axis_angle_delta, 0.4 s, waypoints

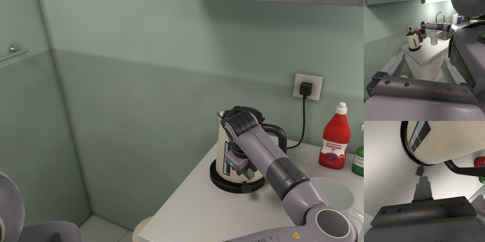R 410 -574 115, 30 -25 -92, 28 -90 34, 0. L 261 89 348, 14 -97 -18, -95 -8 -32, 94. Camera -271 -240 714, 84 -20 -50, -26 -96 -6

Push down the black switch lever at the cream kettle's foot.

right position: 0.3 -0.2 -0.3; rotation: 0.11 0.95 -0.29 0.9; gripper: 0.0
left position: 0.0 0.0 0.0
